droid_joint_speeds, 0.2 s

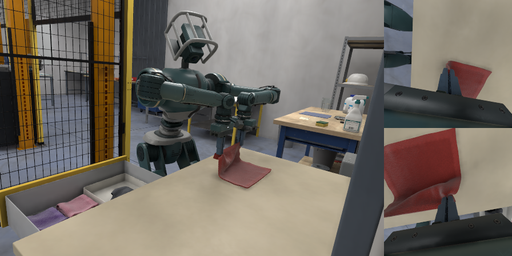R joints 97 33 -100 111 -88 82 -114, 405 -92 249, 1 1 -100, 21 -98 0, 3. L joints 90 35 -92 119 -91 89 7, 366 96 248, 0 1 -100, 98 21 0, 3. Torso joints 376. Base. Camera 1024 -820 568, -72 65 -24, 66 75 8

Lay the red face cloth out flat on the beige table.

[0.01, 0.07, -0.21, 0.28, -0.12, -0.19, 0.21, 1.00, -0.12, -0.02, -0.10, 0.23, -0.18, -0.09, 0.26, 1.00, -0.012, 0.000, 0.000, 0.00]
